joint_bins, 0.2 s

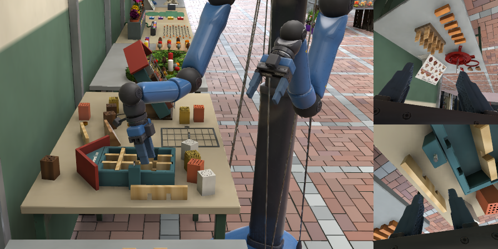R joints 9 28 72 15 -105 -105, 589 -236 135, -4 26 -97, -99 -16 0, 42. L joints -10 18 135 0 -109 0, 555 132 406, 69 -12 -71, 17 99 0, 72. Torso joints 805. Base. Camera 1761 509 797, -83 -43 -36, -46 89 2

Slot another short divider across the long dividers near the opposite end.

115 143 94 124 138 93 114 128 128 128 128 128 128 196 128 128 128 128
